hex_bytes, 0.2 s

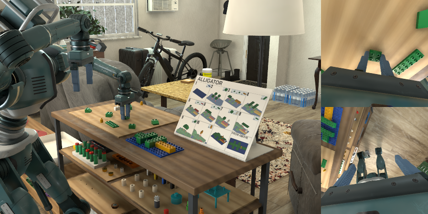R -274 263 1242, 0 100 0, -18 0 -98, 110. L -192 562 1819, -1 100 0, -54 0 -84, 31. Base. Camera 590, 0 27 96, 100 1 0

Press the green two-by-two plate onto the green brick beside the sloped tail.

8008008008008008000008BE8966F580380183BFF8800800800
